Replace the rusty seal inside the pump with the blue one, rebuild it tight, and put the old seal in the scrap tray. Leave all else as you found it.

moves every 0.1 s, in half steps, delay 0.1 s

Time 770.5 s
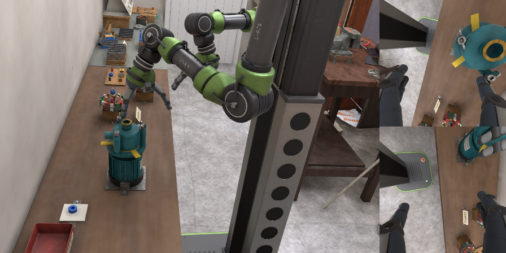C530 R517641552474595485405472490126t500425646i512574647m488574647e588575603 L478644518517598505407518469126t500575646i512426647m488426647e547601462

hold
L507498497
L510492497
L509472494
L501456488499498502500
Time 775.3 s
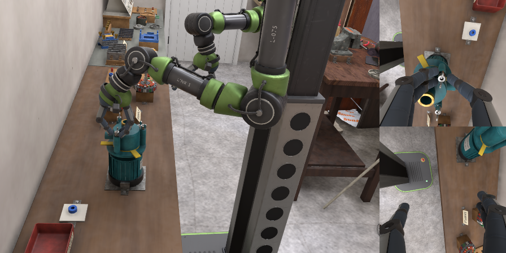C530 R517641552474595485405472490126t500425646i512574647m488574647e588575603 L459647486500600500401500490013t500515645i512486647m488486647e557600457

Lt500495500i500505500m500505500
Lt500499500i500505500m500501500
L500500500t500501500i500505500
Lt500496498i500501499m500503498
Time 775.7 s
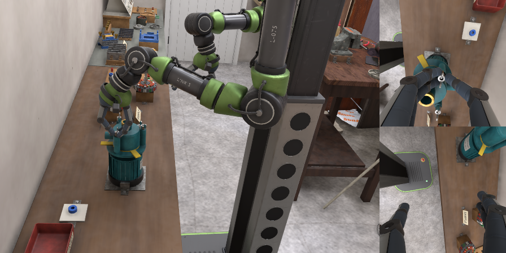C530 R517641552474595485405472490126t500425646i512574647m488574647e588575603 L459647486500600500401500490006t500512646i512490647m488488647e557600457

Lt500491497i500503498m500507498
Lt500490497i500503498m500508498
Lt500492497i500504498
Li500505498m500508497
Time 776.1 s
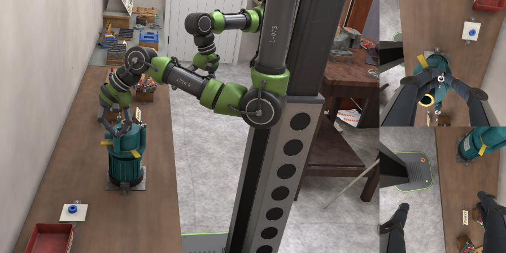C530 R517641552474595485405472490126t500425646i512574647m488574647e588575603 L459647486500600500401500490004t500511645i512491646m488488647e556600457

hold
hold
hold
L502490501
L502480501
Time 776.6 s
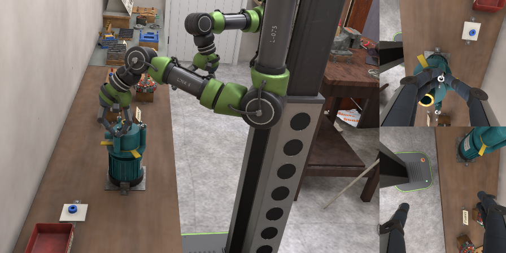C530 R517641552474595485405472490126t500425646i512574647m488574647e588575603 L459647486500600500401500490004t500511645i512491646m488488647e556600457

L500466500
L505458496
L534460480
L567470462
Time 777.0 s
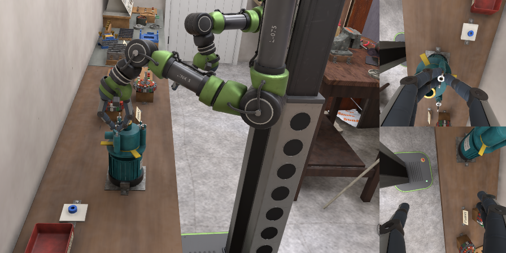C530 R517641552474595485405472490126t500425646i512574647m488574647e588575603 L460641486500600500401500490004t500511645i512491646m488488647e556601457

L594486444
L604500437
L603522438
L594548444
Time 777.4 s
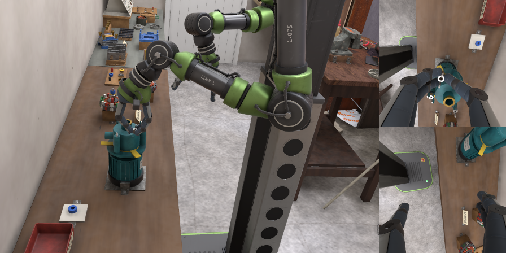C530 R517641552474595485405472490126t500425646i512574647m488574647e588575603 L476639476500600500401500490004t500511645i512491646m488488647e572598452

L568580460
L543604474
L518620488
L506626495
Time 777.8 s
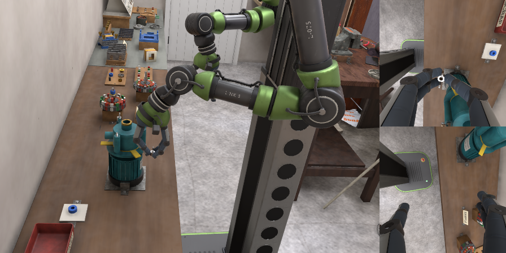C530 R517641552473595485405472490126t500425646i512574647m488574647e588575603 L488654469500600500401500490004t500511645i512491646m488488647e588592449

L500626500t500492497i500506498m500510496
L500624500t500491496i500506497
L500624500i500507497m500511495
L500618500
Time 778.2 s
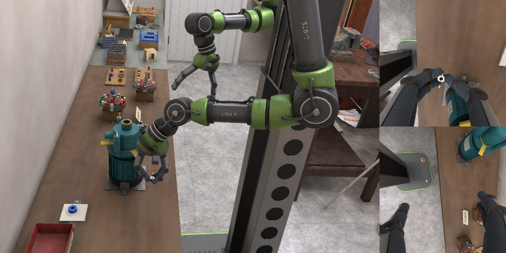C530 R517641552474595485405472490126t500425646i512574647m488574647e588575603 L488677469501600500401501490004t500511645i512491646m488488647e585593450

L501600498t500490496i500506498
L500574500
L500546500
L500528500t500492497i500505498m500509497
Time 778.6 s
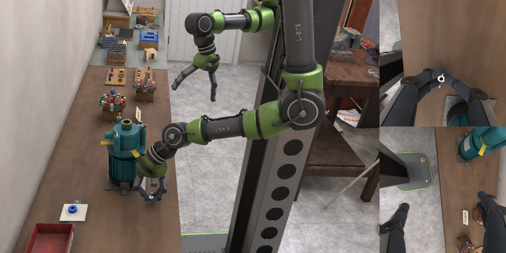C530 R517641552474595485405472490126t500425646i512574647m488574647e588575603 L488695469501600500401501490004t500511645i512491646m488489647e578596452

Lt500493497i500504498m500508497
hold
Lm500509496
Lt500491496i500506498m500510496
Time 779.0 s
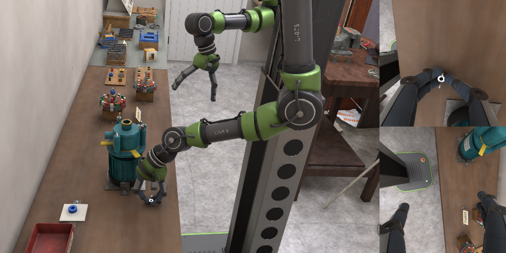C530 R517641552473595485405472490126t500425646i512574647m488574647e588575603 L488697469500600500401500490004t500511645i512491646m488489647e577596453

Lt500490496
Lt500493497i500505498m500508497
Lt500498499i500502499m500503499
Lt500501500i500499500m500499500
